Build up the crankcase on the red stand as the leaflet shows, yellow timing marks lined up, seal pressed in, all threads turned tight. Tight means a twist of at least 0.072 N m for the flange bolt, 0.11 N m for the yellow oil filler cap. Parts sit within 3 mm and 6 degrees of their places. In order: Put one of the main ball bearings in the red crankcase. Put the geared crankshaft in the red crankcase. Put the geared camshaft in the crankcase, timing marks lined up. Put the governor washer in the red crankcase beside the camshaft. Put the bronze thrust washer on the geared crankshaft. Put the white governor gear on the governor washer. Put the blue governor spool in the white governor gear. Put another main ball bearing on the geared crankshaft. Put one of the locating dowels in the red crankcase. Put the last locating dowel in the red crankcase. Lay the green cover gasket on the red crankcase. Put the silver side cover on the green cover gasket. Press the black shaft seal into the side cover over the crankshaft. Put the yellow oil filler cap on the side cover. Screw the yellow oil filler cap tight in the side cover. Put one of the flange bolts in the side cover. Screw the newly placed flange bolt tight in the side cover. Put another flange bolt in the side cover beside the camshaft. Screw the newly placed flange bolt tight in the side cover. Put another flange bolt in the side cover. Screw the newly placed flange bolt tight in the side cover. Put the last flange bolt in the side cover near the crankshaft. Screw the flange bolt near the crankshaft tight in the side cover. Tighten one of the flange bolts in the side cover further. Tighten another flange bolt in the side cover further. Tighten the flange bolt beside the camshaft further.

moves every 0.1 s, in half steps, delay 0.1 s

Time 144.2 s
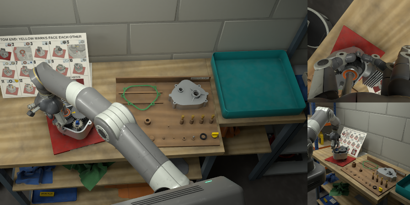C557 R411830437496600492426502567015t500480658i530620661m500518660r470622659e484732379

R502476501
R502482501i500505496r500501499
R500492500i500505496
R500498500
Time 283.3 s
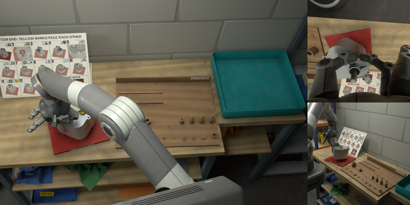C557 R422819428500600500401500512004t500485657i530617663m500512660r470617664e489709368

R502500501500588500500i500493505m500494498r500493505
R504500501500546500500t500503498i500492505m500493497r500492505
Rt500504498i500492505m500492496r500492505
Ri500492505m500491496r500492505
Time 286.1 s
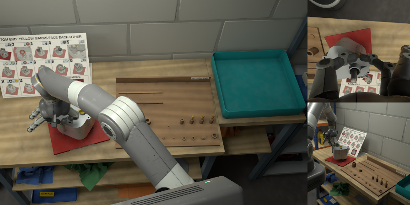C557 R422819428500600500401500512004t500485657i530617664m500512660r470616664e489709368

R502502501500588500500t500504498i500492506m500493497r500492505
R502502501501546498500i500492505m500492497r500492505
Rt500505498i500493504m500491496r500492505
R504502501500500500500i500494504r500492505
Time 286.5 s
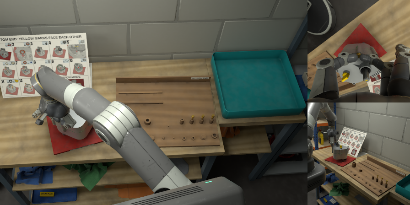C557 R421819428501600500414501551004t500485658i530606671m500512660r470608669e486710365

Rt500505497i500493504r500492505
Rr500492504
R504502501500496500500t500503498i500499501m500495497r500498501
R504500501500492500500t500501500i500504498m500499500r500504498
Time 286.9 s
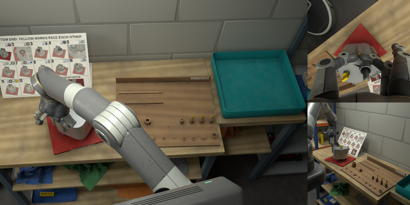C557 R422819428500600500414500550004t500485658i530601674m500512660r470599674e486709365

R502500501500474500500t500499500m500501500
R502500501500436500500t500497500m500503500
R502500499500408500500t500496500m500504500
R502500501500400500500m500503500
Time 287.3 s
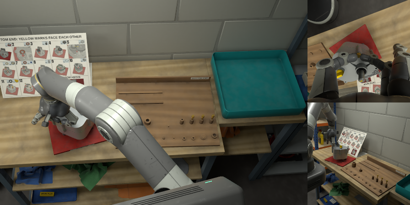C557 R422819428500600500400500509009t500483658i530605672m500515660r470604672e489709368

R500500500500400500500i500502499r500502499
R500500500500400500500i500511493r500511493
R501500498500416500500i500512492r500514490
R500500500500456500500i500509493r500513491
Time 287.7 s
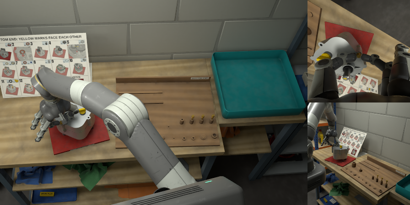C557 R422819428500600500420500440012t500482658i530614666m500516660r470613666e493709372

Ri500506495r500510492
Ri500505496r500507494
Ri500507495
R501498498500500500500t500505500i500509492m500495500r500503498
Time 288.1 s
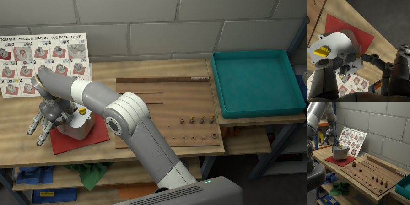C557 R422819428500600500423500436012t500481658i530619662m500516660r470623658e493709373

hold
R500500500m500495500
R500500500500504500500t500499500m500495500
R500500500500524500500t500500499i500503497m500497498
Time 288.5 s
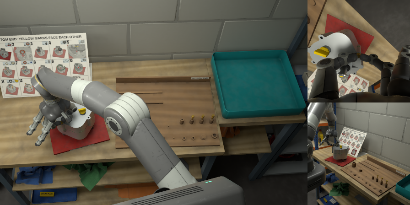C557 R422818428500600500422500437005t500484658i530621660m500512661r470623658e493709372

R500502500500562500500t500503498i500500499m500495497r500498502
R501502502500590500500t500503498i500497503m500497497r500495504
R501500502500600500500i500497502r500495505
R501500502500602500500i500498502m500495497r500495504
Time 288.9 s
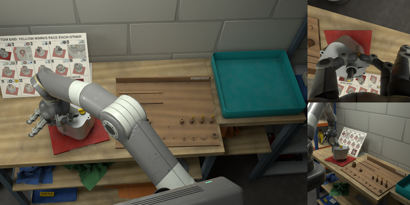C557 R422819428500600500400500493004t500485657i530617663m500512660r470618663e490709369

R501500502500602500500t500503498i500496503m500494497r500497503
R501500502500586500500t500504498i500493505m500493497r500494504e481500478
R504500501500546500500i500493505m500492496r500495504
Rt500505498i500493504r500496503
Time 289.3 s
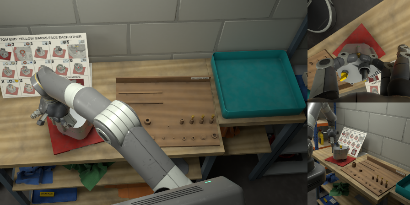C557 R421819428500600500414500551004t500485657i530611668m500512660r470609669e486709366

Ri500494504m500491496
Ri500494504r500499500
R504500501500496500500t500503498i500497502m500495497r500499500
R504500501500490500500t500500499i500502499m500499499
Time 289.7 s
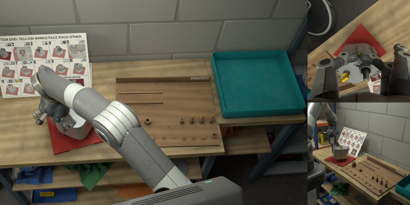C557 R421819428500600500414500551004t500485658i530604672m500512660r470608670e486709365

R502500501500472500500t500498500i500504497m500501500r500499501
R502500501500438500500t500497500m500503500r500498502
R502500499500408500500t500496500m500503500r500498502
R502500499500398500500r500501499
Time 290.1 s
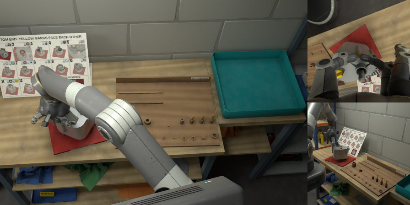C557 R422819428500600500400500509009t500483658i530608670m500515660r470607671e489709368

R500500500500400500500i500501499r500503498
R498500499500400500500i500508494m500501500r500511492
R498500499500416500500i500512491r500510493
R502500501500456500500i500512491r500513490
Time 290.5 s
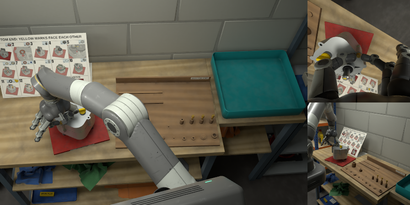C557 R422819428500600500420500440012t500481657i530615665m500516660r470613667e493709372

Rt500500501i500508494
Ri500505496r500508493
Ri500503497
Rt500505500i500502498m500495500r500503497
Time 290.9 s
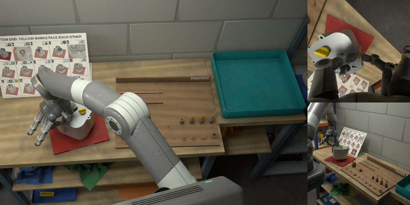C557 R422819428500600500423500436012t500481658i530623658m500516660r470622660e493709373

R498500499500500500500r500503497
Rt500505500m500495500
R500500500500504500500t500501500m500499500
R500500500500524500500t500501499i500499501m500497498r500503497
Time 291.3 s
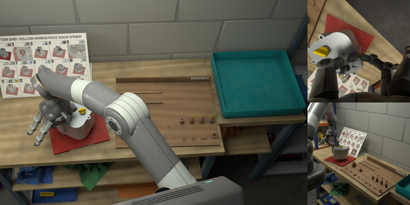C557 R422819428500600500422500437005t500485659i530624657m500513661r470621660e493709373

R500502500500562500500t500502498i500496504m500495497r500500499
R500500500500590500500i500494505r500498501
R500500500500600500500t500503498i500492506m500495498r500498501
R502502501500602500500i500492506
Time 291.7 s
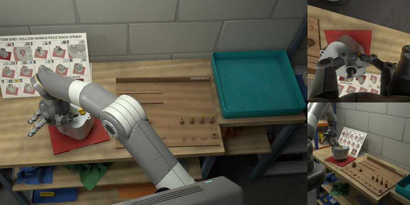C557 R422819428500600500400500493004t500485658i530618662m500512660r470614666e490709369

R502502501500602500500i500493505m500494498r500501499
R502500501500586500500t500504498i500493505m500493497r500501499
R502500501500546500500i500492505r500501499
Rt500505497i500492505m500492496r500501500
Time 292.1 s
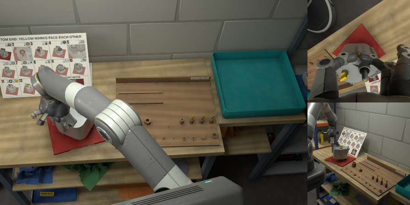C557 R421819428500600500414500550004t500485658i530609668m500512660r470610669e487709366

Ri500492505r500501500
Ri500492505r500499500
R502500499500498500500t500503498i500497502m500495497r500499501
R502500499500492500500t500501500i500503498m500499500
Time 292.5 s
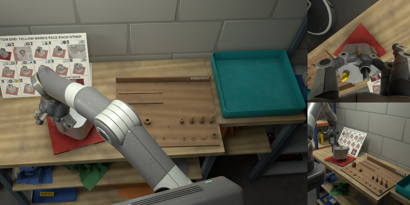C557 R422819428500600500413500550004t500485658i530600674m500512660r470606671e487709366

R502500499500474500500t500499500i500505497m500501500e501498498
R502500499500438500500t500497500m500502500r500503498
R501500498500410500500t500496500m500503500
R500500500500400500500i500501499
